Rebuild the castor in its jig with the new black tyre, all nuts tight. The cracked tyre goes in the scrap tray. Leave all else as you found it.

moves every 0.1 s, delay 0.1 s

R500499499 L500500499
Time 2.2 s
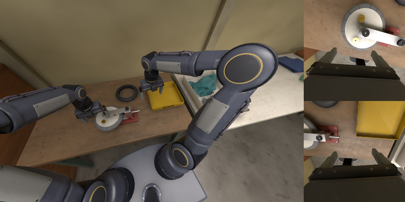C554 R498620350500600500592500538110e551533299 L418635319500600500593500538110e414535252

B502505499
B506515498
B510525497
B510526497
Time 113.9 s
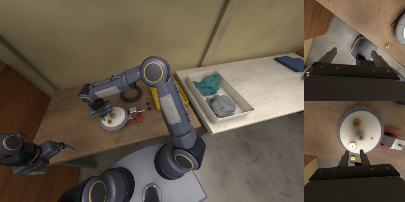C554 R429640326500600500595500531034e502552321 L394630265500600500573500568110e426535203

R490496531500557500500
R490500531500555501500
R491507529501551500500
R493518522501541500500
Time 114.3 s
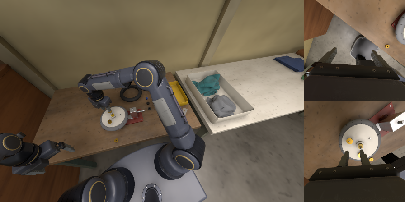C554 R424641339500600500589500453034e495555319 L394630265500600500573500568110e426535203

R495523514500527500500
R499520507500513501500
R501512502
R502505500
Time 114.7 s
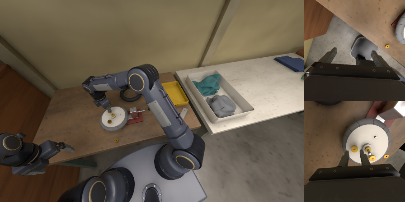C554 R423649343500600500574500433034e491559320 L394630265500600500573500568110e426535203

hold
hold
R501499499
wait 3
R501504499500508500500
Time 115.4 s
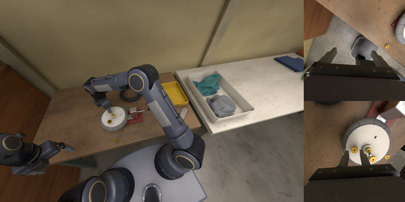C554 R423649343500600500574500433034e491559320 L394630265500600500573500568110e426535203

R502510500500515500500
R502513499500515500500e496505502
R501513499500512500500
R501510500500507500500
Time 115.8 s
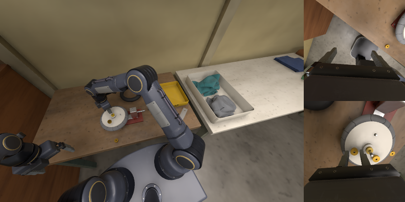C554 R423654343500600500561500421034e490560320 L394630265500600500573500568110e426535203

R501506500
R501502500
hold
hold
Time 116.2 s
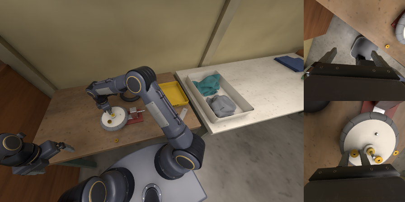C554 R423656343500600500558500418034e489562320 L394630265500600500573500568110e426535203

hold
hold
R501499499500500500466
hold
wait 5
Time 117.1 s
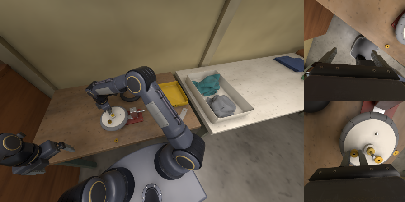C554 R423656343500600500558500418025e489562320 L394630265500600500573500568110e426535203

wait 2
R502500500500499500500
R502500500500495500500
R502500500500489500500
R502500500500475500500
R502500500500458500500
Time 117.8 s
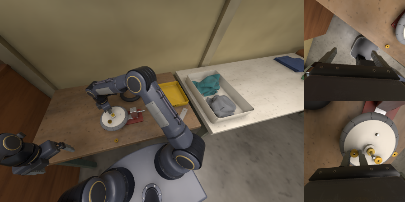C554 R423656343500600500566500425025e490562322 L394630265500600500573500568110e426535203

R502499500500446500500
R502499500500443500500
R501499500500442500500e508509514
R501500500500442500500
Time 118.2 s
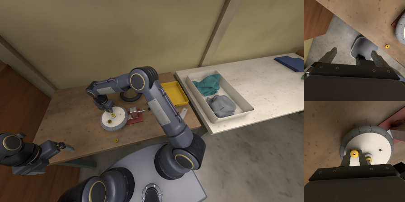C554 R423656343500600500598500481025e492564325 L394630265500600500573500568110e426535203

R501499500500443500500
R501499499500442501500
R501499499500442501500
R501499499500444500500e506511512
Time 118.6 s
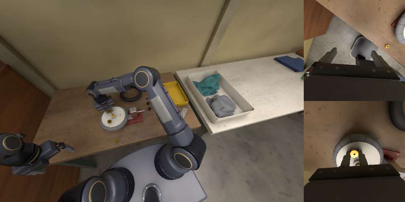C554 R423656343500600500579500562025e494568330 L394630265500600500573500568110e426535203

R501499499500442500500
R501500500500441500500
R501500500500442500500
R501500499500442500500
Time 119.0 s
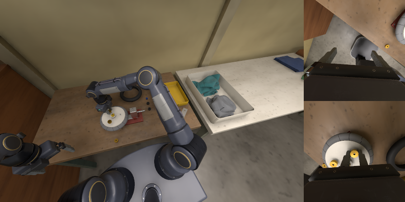C554 R423656343500600500508500600025e497572334 L394630265500600500573500568110e426535203

R501499499500442500500e504512509
R501499499500443500500
R501500499499442500500
R501500499499443500500
